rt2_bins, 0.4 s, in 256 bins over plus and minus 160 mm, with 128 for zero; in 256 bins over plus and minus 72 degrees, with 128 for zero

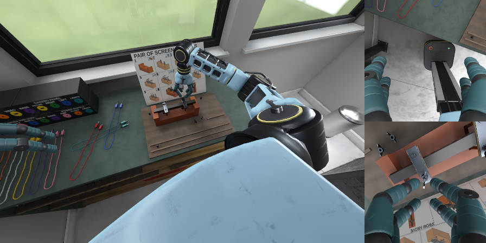R 489 -331 148, 0 0 -100, 70 71 0, 13, tips 19 -15 131, 19 15 131, -19 15 131, -19 -15 131. L 361 199 379, 0 0 -100, 0 -100 0, 112, tips 19 66 131, 19 -66 131, -19 -66 131, -19 66 131. Base. Head -36 58. Camera 109 -41 629, 42 -31 -85, -59 -81 0

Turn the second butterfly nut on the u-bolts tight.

0 129 141 128 128 128 220 224 128 128 128 128 128 128 128 128 128 128 128 128 128 128 128 128 128 128 0 128 128 128 128 128 128 128 128 128 128 128 128 128 128 128 128 128
